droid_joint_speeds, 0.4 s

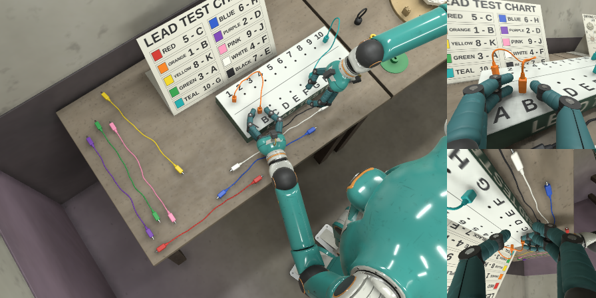R joints 73 89 -66 130 79 -48 -74, 435 -206 135, 33 37 -87, -75 67 0, 35, tips 0 -27 145, 12 26 147, -12 26 147. L joints 22 0 -28 98 3 -21 87, 530 -81 70, 81 -57 -12, -58 -81 -6, 27, tips 0 23 146, 12 -21 147, -12 -22 146. Torso joints 456. Base. Camera 266 413 1351, 21 -24 -95, -77 -63 0

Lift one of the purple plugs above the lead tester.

[0.00, 0.00, 0.00, 0.00, 0.00, 0.00, 0.00, 0.72, 0.000, 0.000, 0.000, 0.000, 0.000, 0.000, 0.000, 0.000, 0.000, -0.29, 0.13, 0.00, 0.65, 0.03, -0.49, -0.01, 0.78, 0.000, 0.000, 0.000, 0.000, 0.000, 0.000, 0.000, 0.000, 0.000, 0.000, 0.000, 0.000, 0.000]
